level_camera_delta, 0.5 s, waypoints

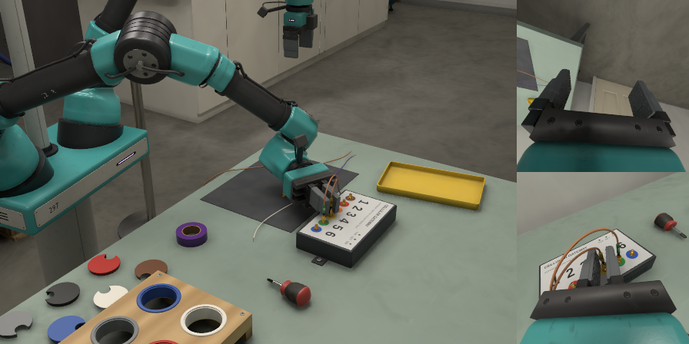R 128 621 1028, 46 12 -88, -88 0 -47, 13. L 101 483 1624, 0 100 0, 43 0 90, 94. Camera 684, -1 47 88, 100 2 0

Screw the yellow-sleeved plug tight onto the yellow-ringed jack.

R498499496500421499500 L500500500
